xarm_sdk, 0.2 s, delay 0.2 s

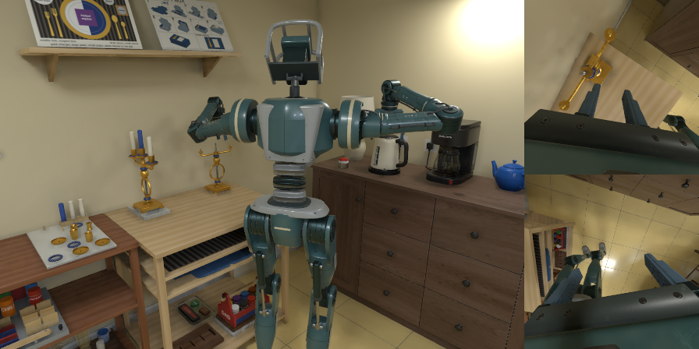R 299 -335 409, 0 0 -100, 0 -100 0, 110. L 492 551 330, 26 -3 -97, -16 -99 -1, 39. Base. Camera -1287 -360 696, 90 34 -28, 35 -94 -2
right.set_servo_cartesian([299.4, -334.7, 409.3, -179.8, 0.0, 0.1])
right.set_gripper_position(850)
left.set_servo_cartesian([492.2, 551.5, 329.5, -179.5, -15.1, -9.5])
left.set_gripper_position(304)
base.move(0.0, 0.0, 0.0)

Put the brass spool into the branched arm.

right.set_servo_cartesian([299.5, -335.1, 409.2, -179.8, 0.0, 0.0])
left.set_servo_cartesian([447.5, 466.3, 328.4, -180.0, -14.9, -9.4])
base.move(-0.1, 0.1, 0.0)
